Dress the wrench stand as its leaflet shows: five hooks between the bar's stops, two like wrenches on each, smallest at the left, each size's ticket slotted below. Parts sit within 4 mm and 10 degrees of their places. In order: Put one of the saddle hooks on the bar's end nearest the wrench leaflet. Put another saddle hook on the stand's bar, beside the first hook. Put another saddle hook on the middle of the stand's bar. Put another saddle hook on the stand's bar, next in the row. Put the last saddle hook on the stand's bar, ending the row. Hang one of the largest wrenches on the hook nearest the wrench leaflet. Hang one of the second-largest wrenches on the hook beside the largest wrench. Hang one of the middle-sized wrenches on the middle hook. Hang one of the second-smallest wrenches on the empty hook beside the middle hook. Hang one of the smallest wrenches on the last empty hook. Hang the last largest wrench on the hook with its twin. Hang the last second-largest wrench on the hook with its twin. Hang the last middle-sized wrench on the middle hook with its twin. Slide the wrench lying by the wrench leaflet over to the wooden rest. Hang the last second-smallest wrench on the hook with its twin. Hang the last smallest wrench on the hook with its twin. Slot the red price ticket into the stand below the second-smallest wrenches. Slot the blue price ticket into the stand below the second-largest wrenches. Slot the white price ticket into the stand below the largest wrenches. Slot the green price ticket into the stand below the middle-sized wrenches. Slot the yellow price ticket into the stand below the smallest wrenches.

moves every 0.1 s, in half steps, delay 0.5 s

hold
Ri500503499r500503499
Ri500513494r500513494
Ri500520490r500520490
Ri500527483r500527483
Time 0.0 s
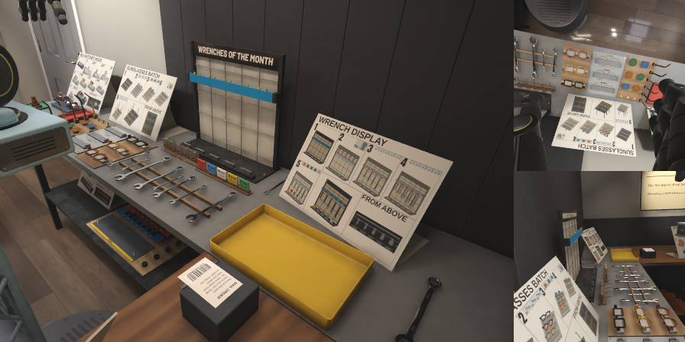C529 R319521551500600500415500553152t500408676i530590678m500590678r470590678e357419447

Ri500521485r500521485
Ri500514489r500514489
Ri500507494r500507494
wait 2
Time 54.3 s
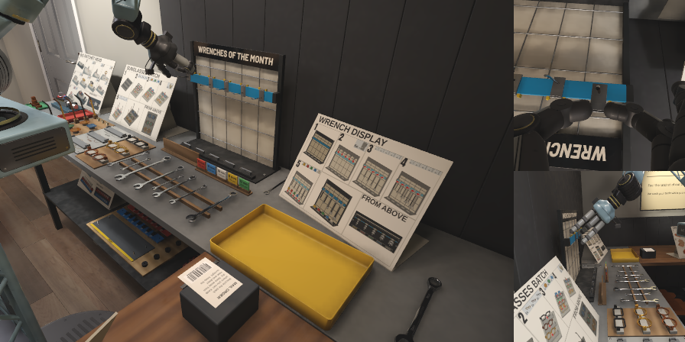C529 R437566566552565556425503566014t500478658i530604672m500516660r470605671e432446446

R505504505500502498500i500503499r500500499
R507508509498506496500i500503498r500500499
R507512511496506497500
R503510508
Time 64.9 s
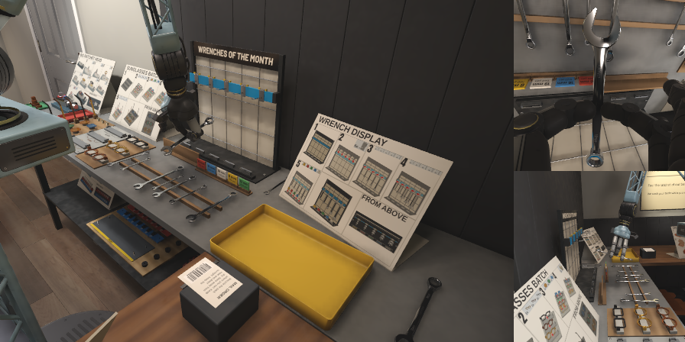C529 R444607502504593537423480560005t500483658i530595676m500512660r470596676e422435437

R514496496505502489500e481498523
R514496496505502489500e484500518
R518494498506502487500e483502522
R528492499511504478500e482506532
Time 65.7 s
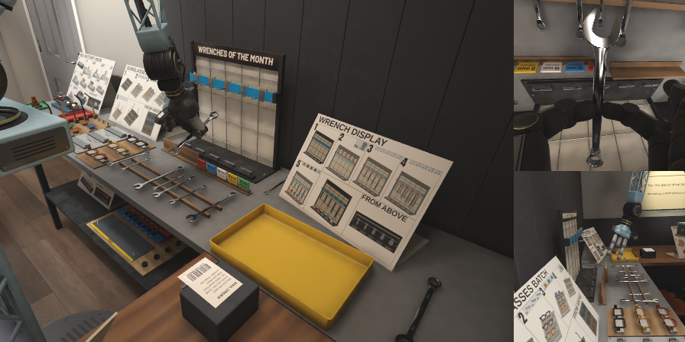C529 R450605501518588544422486561005t500483658i530595676m500512660r470596676e410433451

R552496498526504469500
R552500496529504470500
R552502496529502470500
R552504498531502470500
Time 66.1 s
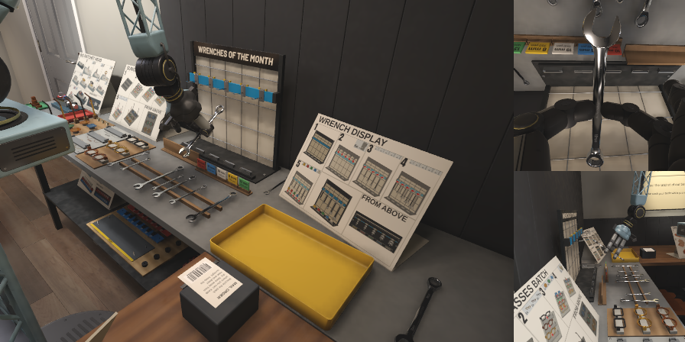C529 R458603501536578552422494562005t500483658i530595676m500512660r470596676e409437460

R552504500533500472500
R552506500533500474500
R552506500533498474500
R553506502533498474500
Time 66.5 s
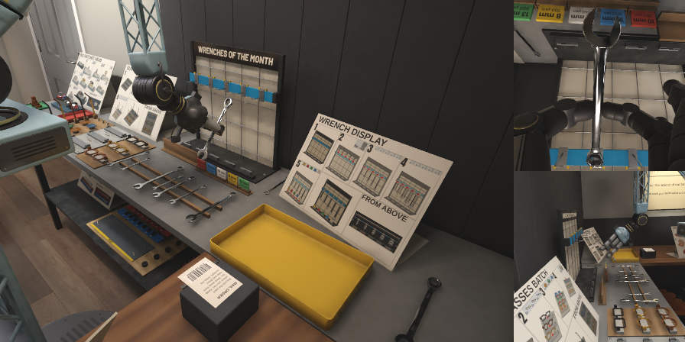C529 R470601500552557563423499564005t500483658i530595676m500512660r470596676e420450469

R551506504531498476500e576600497
R548506512526500481500e560580493
R542504517520500485500
R524502513
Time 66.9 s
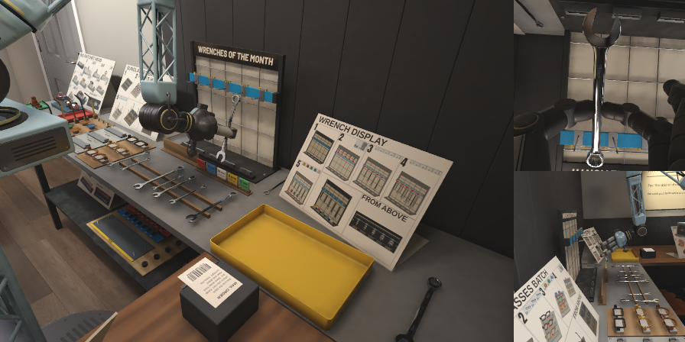C529 R481601500561532573423501564005t500483658i530595676m500512660r470596676e437469474

R507500505
hold
hold
R512500515502500500500
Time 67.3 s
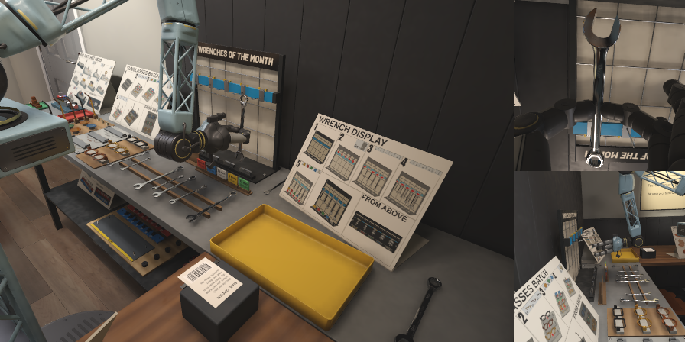C529 R492602502564507577423501564005t500483658i530595676m500512660r470596676e449485473

R524500527504500500500
R530504535504500500500
R530510535
R528508535
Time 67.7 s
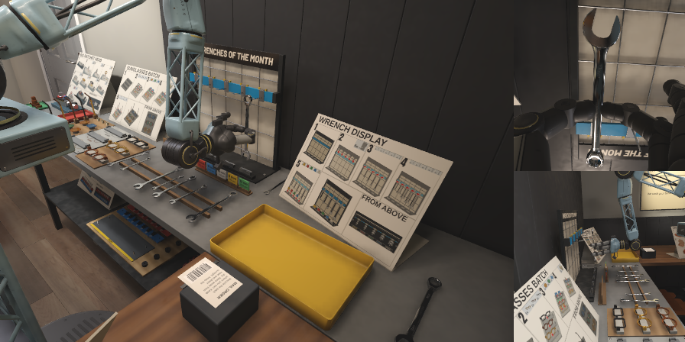C529 R494602503564504577423500564005t500483658i530595676m500512660r470596676e450486473

R524506531
R514508518
R505512505
R500508500
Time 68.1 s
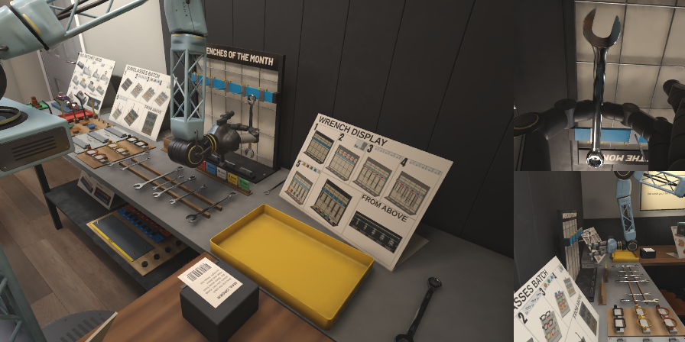C529 R499603508564502577423499564005t500483658i530595676m500512660r470596676e450488474

hold
hold
hold
hold
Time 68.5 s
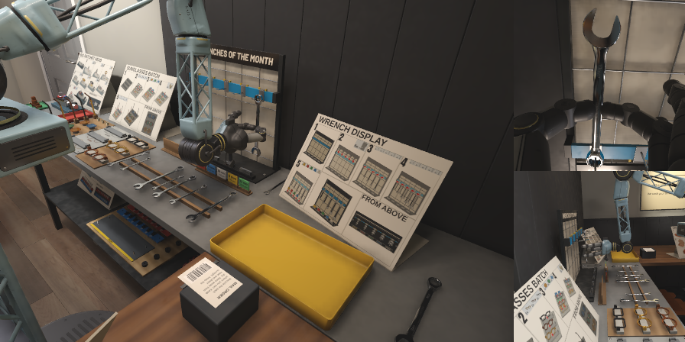C529 R503605514564502577423499564005t500483658i530595676m500512660r470596676e450490476

Rt500504497m500495497
Rt500500499m500499500
Rt500499500m500501500
Rt500499500
Rt500499500m500502500
Rt500497500i500507497m500504500r500507497
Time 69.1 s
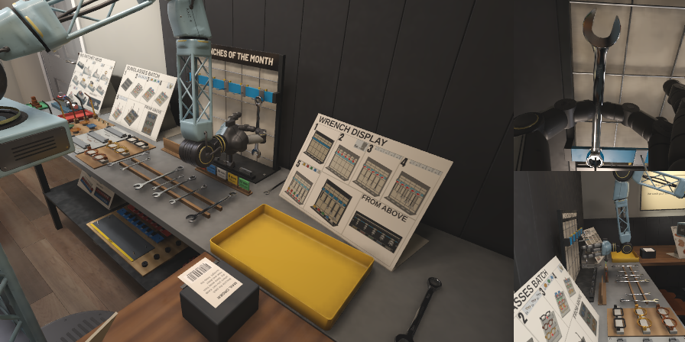C529 R503605514564502577423499564005t500483658i530595676m500512660r470596676e450490476

Rt500495500i500516491m500507500r500516491
Rt500497500i500517490r500517490
Ri500516489r500516489
Ri500513491m500501500r500513490
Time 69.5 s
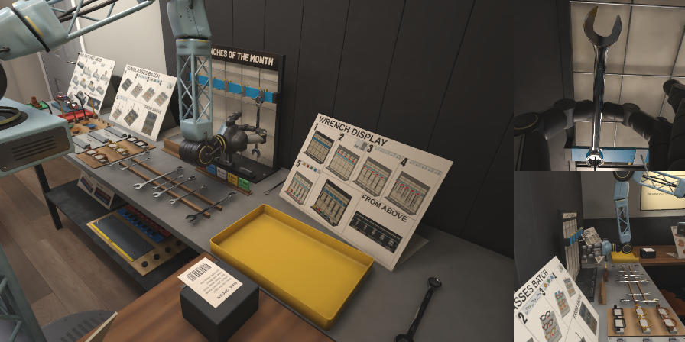C529 R503605514564502577423499564007t500482658i530595676m500513660r470596676e450490476

Ri500510492r500510492
Ri500507495r500507495
R491500491r500504497
R476500471i500502498
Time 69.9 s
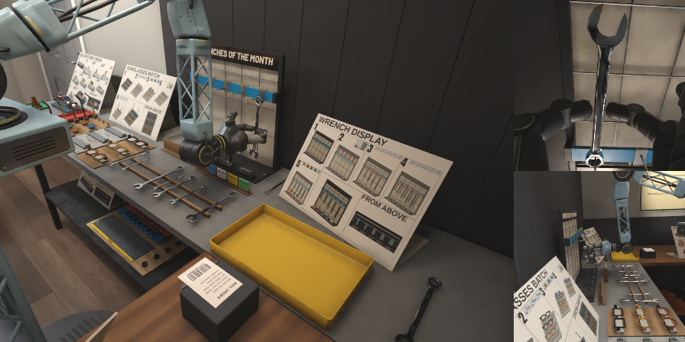C529 R503605514564502577423499564017t500479658i530613666m500519660r470613666e450490476

R458498457496500502500
R446494452489500509500r500503497e489466489
R441492463482500514500e472438489
R444488475474500519500
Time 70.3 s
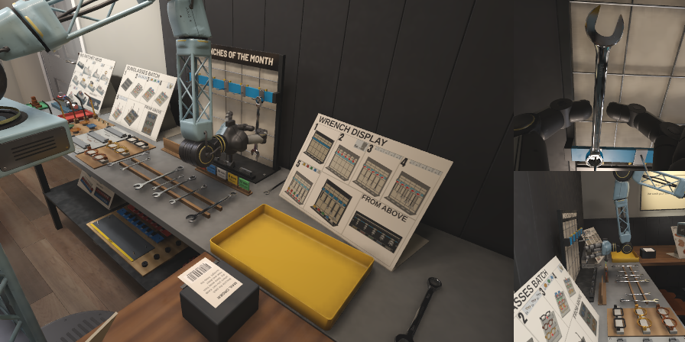C529 R503605513564502577423499564017t500478658i530624658m500519660r470625657e450490476

R447488482471500524500
R448486486471500526500
R448488484471500526500
R448488484469500524500
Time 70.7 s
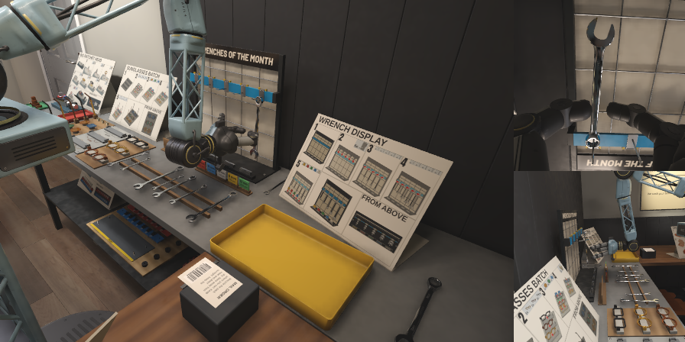C529 R492605504564511576423499564017t500478658i530624657m500519660r470622660e448484474

R444490487469500524500
R444494485469502526500
R441500483469502528500
R438506486469500528500
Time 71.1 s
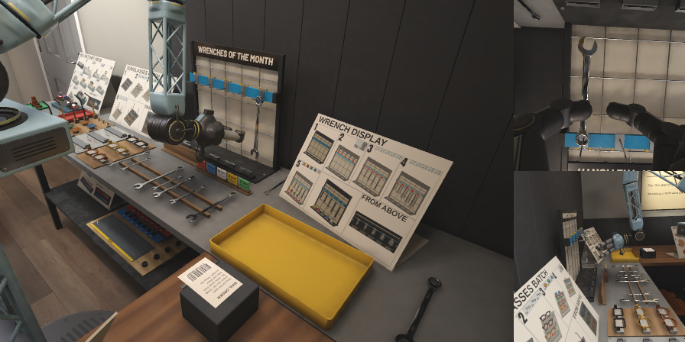C529 R481603501559536572423499564017t500478658i530624657m500519660r470622659e434464472

R432512486469500526500
R430518485469500526500
R426524485471498528500
R423530483471498528500
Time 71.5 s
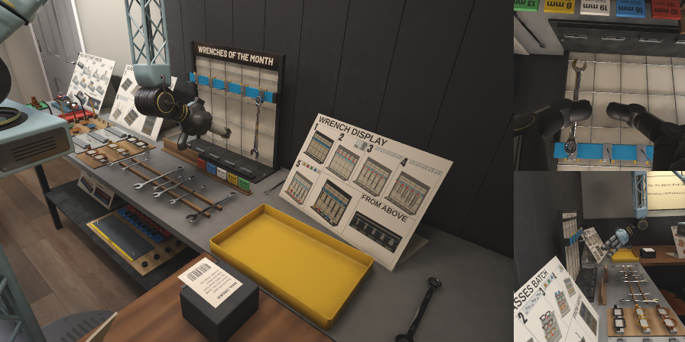C529 R469603497551560561424499565017t500478658i530624657m500519660r470622659e418447467

R419536484471500528500
R415542484471500528500
R415544484471498528500
R415546484471498530500
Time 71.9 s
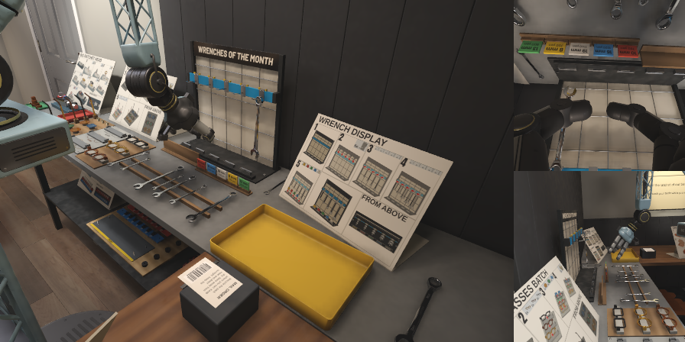C529 R454607494538580547423498564017t500478658i530624657m500519660r470622659e407438464

R413548485471498530500
R413548483471498530500
R421544484473498528500
R432538488477498523500
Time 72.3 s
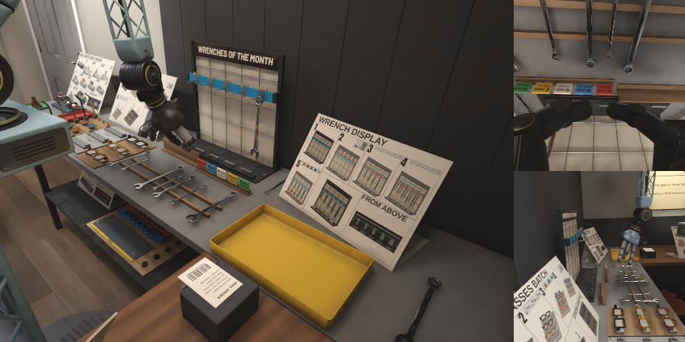C529 R436615490521593530424497564017t500478658i530624657m500519660r470622659e403437465

R451526492484500516500
R475512497493500509500
hold
hold
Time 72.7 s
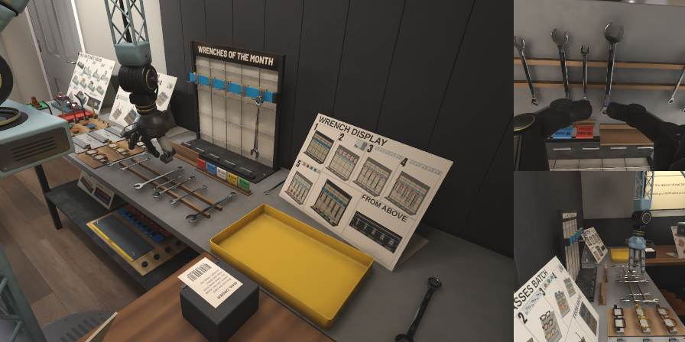C529 R419625486502599512424494564017t500478658i530624657m500519660r470622659e410442467

hold
R507526507498500496500t500501500m500499500
R513550510495500493500
R512562515493500493500
